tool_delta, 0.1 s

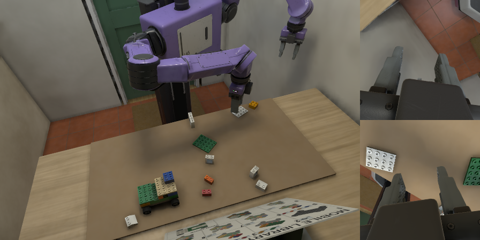R 168 620 667, -1 100 -1, -45 -1 -90, 48. L 449 579 944, 0 100 0, -85 0 53, 48. Base. Camera 754, -7 71 70, 100 10 0

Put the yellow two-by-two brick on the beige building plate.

R522424514501500516500 L500500500500500500500 B500500500
